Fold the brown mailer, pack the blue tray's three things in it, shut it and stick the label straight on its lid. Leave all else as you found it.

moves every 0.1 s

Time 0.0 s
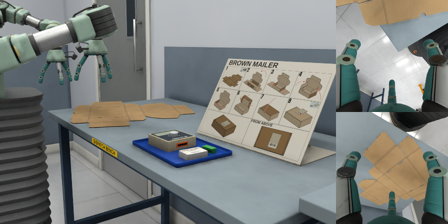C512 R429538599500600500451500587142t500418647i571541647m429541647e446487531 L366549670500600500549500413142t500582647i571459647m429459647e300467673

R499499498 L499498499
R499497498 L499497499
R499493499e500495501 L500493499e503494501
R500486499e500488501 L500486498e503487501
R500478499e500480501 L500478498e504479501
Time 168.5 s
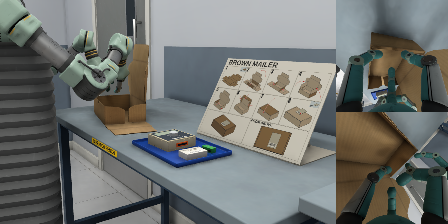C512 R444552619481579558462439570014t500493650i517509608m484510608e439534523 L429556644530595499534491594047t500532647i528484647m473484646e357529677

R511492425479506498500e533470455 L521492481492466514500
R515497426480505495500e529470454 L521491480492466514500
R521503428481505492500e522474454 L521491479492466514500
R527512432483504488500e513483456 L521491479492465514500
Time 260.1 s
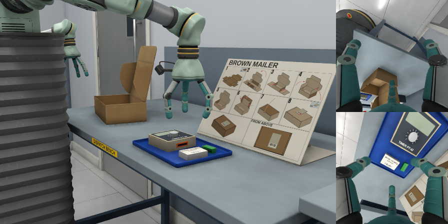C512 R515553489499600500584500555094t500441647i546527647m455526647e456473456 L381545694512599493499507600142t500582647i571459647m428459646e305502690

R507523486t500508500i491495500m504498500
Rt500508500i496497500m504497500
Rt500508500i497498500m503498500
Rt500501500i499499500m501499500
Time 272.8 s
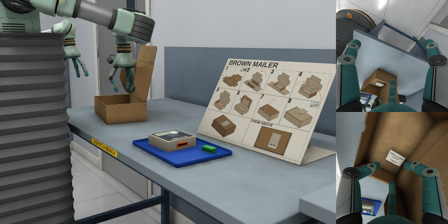C512 R454552615500600500593500538058t500463646i532519646m468519646e476492548 L381545694512599493499507600142t500582647i571459647m428459646e305502691

R449499455500475500500t500504500e503508481
R456498444500471500500t500504500i496498500m504498500e505508472
R480498436500470501500i496498500m504498500e508507453
R505499431500470501500i496498500m504498500e508506436
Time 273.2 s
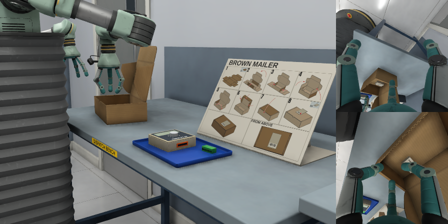C512 R440552600501600500578500563046t500471646i527516646m473516646e477494540 L381545694512599493499507600142t500582647i571459647m428459646e305502690

R527499431500471501500t500503499i496498499m504498499e506504422
R539499432499472500500t500500501i498499500m501499500e502501416
R546499435499473500500t500503499i496498499m504498499e497498415
R549499437499473500500t500499501i500500501m500500501e492494418
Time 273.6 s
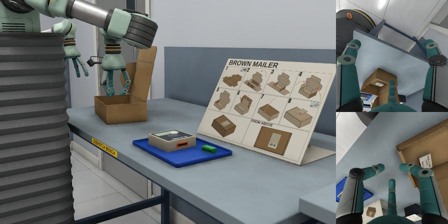C512 R449552581500600500558500582040t500472646i524514646m476514646e478495514 L381545694512599493499507600142t500582647i571459647m428459646e305502690

R552499439499474500500t500499500e487493422
R554499440500474499500
R555499440500474499500
R555499441500473499500
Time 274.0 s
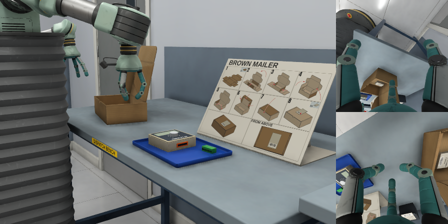C512 R467552560499600500529500596041t500472646i524514647m476514647e473492490 L381545694512599493499507600142t500582647i571459647m428459646e305502690

R555498441499473499500
R555498442499473499500
R555498442499473500500
R555498442500473500500
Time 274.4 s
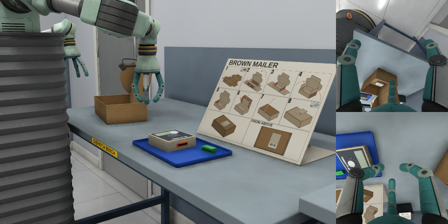C512 R485552542499600500500500600041t500472646i524514647m476514647e467487474 L381545694512599493499507600142t500582647i571459647m428459646e305502690

R555498442500473500500
R555499441500473499500
R555498442500473499500
R554499442500473499500
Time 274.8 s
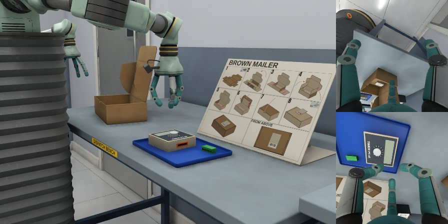C512 R503552524499600500471500596041t500472646i524514647m476514647e463483466 L381545694512599493499507600142t500582647i571459647m428459646e305502690

R554498442500473499500
R554499442500473499500
R553500443500474499500
R549504447499476499500
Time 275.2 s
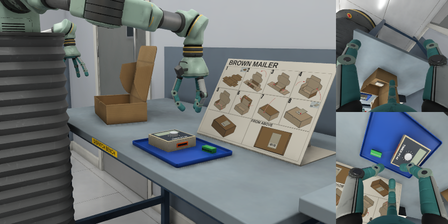C512 R521552505499600500445499584041t500472646i524514647m476514647e463483466 L381545694512599493499507600142t500582647i571459647m428459646e305502690

R536514460499481499500
R522524475499488500500
R510522488
hold
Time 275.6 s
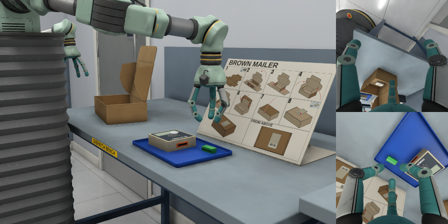C512 R531558495499600500432499574041t500471646i524514647m476514647e465487471 L381545694512599493499507600142t500582647i571459647m428459646e305502690

R501504499500499499500
R499500500500499499500
hold
hold
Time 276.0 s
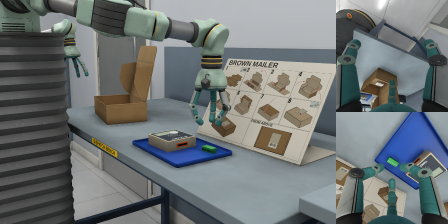C512 R531559494500600500432500573041t500471646i524514647m476514647e465488471 L381545694512599493499507600142t500582647i571459647m428459646e305502690

R502513502500503500500
R505527503500506500500
R505538503500507500500
R504540501
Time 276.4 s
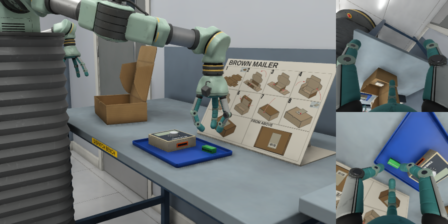C512 R532566495499600500435500576041t500471646i524514647m476514647e467491475 L381545694512599493499507600142t500582647i571459647m428459646e305502690

R501536500
R500530500
R498525500
R498520500
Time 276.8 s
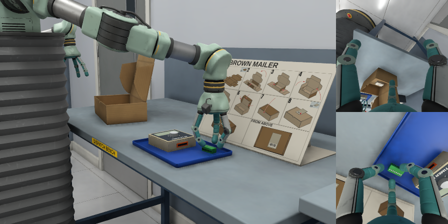C512 R533576495499600500436500577041t500471646i524514647m476514647e467497480 L381545694512599493499507600142t500582647i571459647m428459646e305502690

R498513500
hold
hold
hold
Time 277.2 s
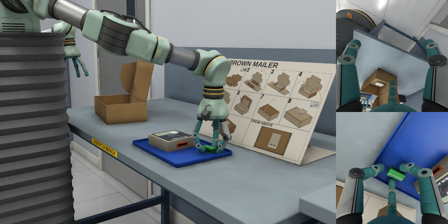C512 R533580495500600500437500577041t500471646i524514647m476514647e467499481 L381545694512599493499507600142t500582647i571459647m428459646e305502690

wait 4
R498498501
hold
hold
hold
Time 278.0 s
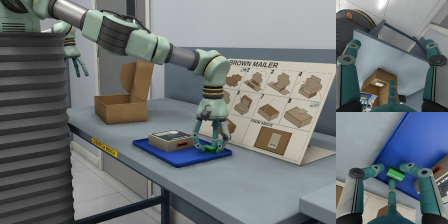C512 R533580496500600500436500577041t500471646i524514647m476514647e467499481 L381545694512599493499507600142t500582647i571459647m428459646e305502690

hold
Rt500505500i495497500m505497500
R499498500
Ri495497500m505497500
Rt500505500i495497500m505497500
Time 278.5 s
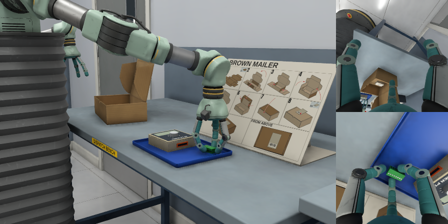C512 R533580496500600500436500577030t500476646i520511647m480511647e467499481 L381545694512599493499507600142t500582647i571459647m428459646e305502690

Rt500505500i495497500m505497500
Ri495497500m505497500
Rt500505500i495497499m505497499
Rt500505500i499500499m501500499
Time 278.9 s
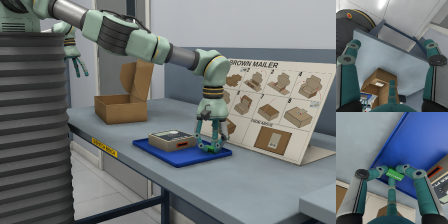C512 R533580496500600500436500577022t500481647i517509648m484509647e467499481 L381545694512599493499507600142t500582647i571459647m428459646e305502690

Rt500502499i495498498m505498498
Rt500505497i490494495m510494495
Rt500508495i484491492m516491492
Rt500509496i484492492
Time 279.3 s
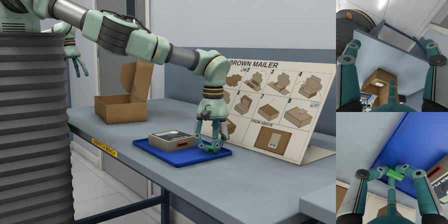C512 R533580496500600500436500577019t500483646i516508647m485508647e467499481 L381545694512599493499507600142t500582647i571459647m428459646e305502690

R498493500t500509496
R498485500
R499471499
R499457500m515494492
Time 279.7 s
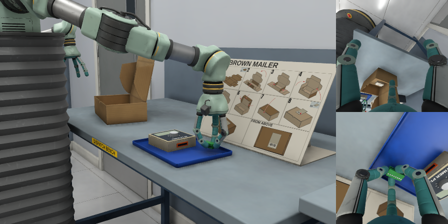C512 R533575496500600500437500577018t500483646i515508647m485508647e467497479 L381545694512599493499507600142t500582647i571459647m428459646e305502690

R499446499
R498440501
R490443508500497500500
R476452521500493500500
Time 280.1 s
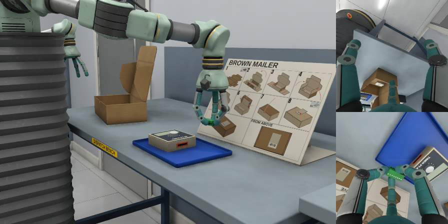C512 R532558497500600500435500576018t500483646i515508647m485508646e466489473 L381545694512599493499507600142t500582647i571459647m428459646e305502690

R461466535500488500500
R450480545500485500500
R443491552500483501500
R439497555500482501500
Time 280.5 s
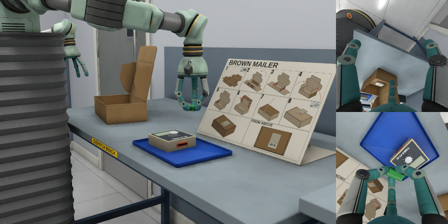C512 R517551511501600499424501565018t500483646i515508647m485508646e463484466 L381545694512599493499507600142t500582647i571459647m428459646e305502690

R438499557500481501500i484494492
R438499557501481501500
R439499557501481501500
R439499556501481501500
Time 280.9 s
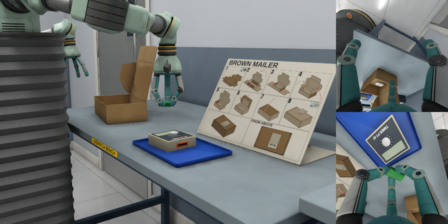C512 R498551529500600500412501548018t500483646i515508647m485508646e463485467 L381545694512599493499507600142t500582647i571459647m428459646e305502690

R439499556500481501500
R439499556500481500500i484494492m516495492
R440499556500481500500
R440499556501481500500
